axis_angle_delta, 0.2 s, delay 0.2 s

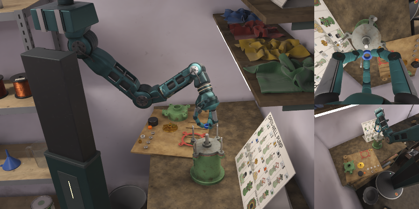R 217 -496 270, 0 1 -100, 51 86 1, 21, tips 0 -18 151, 18 10 151, -16 9 151. Base. Camera -928 -946 1041, 75 46 -47, 48 -87 -8

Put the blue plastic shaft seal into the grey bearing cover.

position: 0.0 -0.1 -0.5; rotation: -0.38 0.11 -0.92 0.9; gripper: 0.7; thumb: 0.0 0.8 -0.4; index: -1.2 -0.6 -0.6; middle: 1.2 -0.5 -0.5
base: 0.0 0.0 0.0
